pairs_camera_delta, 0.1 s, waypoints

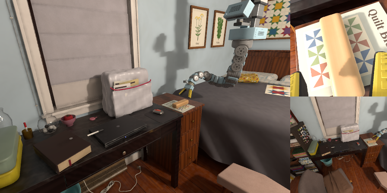R 402 1 1581, -49 86 -12, -61 -24 76, 92. Base. Camera 596, -3 -95 -32

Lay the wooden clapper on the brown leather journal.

position x=-39 y=+39 z=-18 rotation rx=+0.1 ry=+0.0 rz=+0.0 | base forward=+0 left=+0 turn_left=+0.0
